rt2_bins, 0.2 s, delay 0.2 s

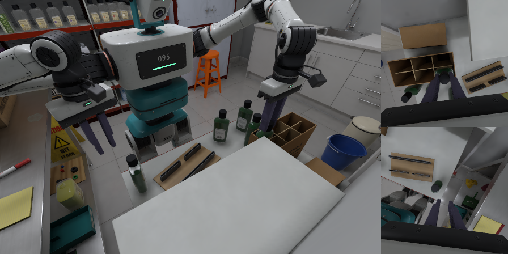R 310 -300 234, 0 0 -100, 20 -98 0, 26. L 523 166 215, 0 0 -100, -7 -100 0, 30. Base. Camera 729 -293 586, -62 43 -65, 59 81 -2

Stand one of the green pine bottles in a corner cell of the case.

0 128 128 128 128 128 128 203 128 128 117 128 128 128 207 128 128 128
